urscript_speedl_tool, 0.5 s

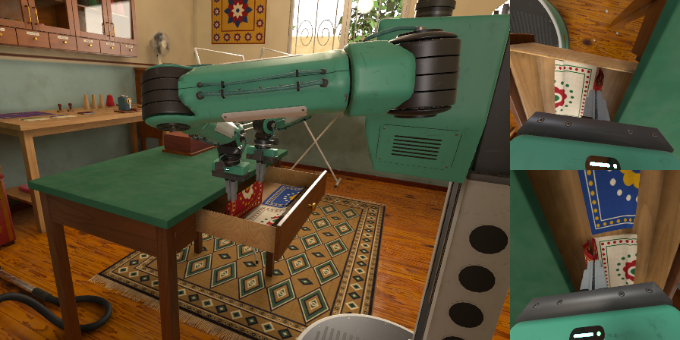R 33 375 1105, -5 99 -11, 91 0 -41, 2. L -59 372 904, 5 99 11, -91 0 42, 2. Base. Camera 1148, 1 29 96, 100 -4 0

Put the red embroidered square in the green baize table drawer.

speedl(in_tool([0.004, 0.068, 0.046, 0.00, 0.00, 0.00]), a=5) # right
rq_move(253) # right
speedl(in_tool([0.006, -0.068, 0.045, 0.00, 0.00, 0.00]), a=5) # left
rq_move(255) # left
set_base([0.000, 0.000, 0.000])
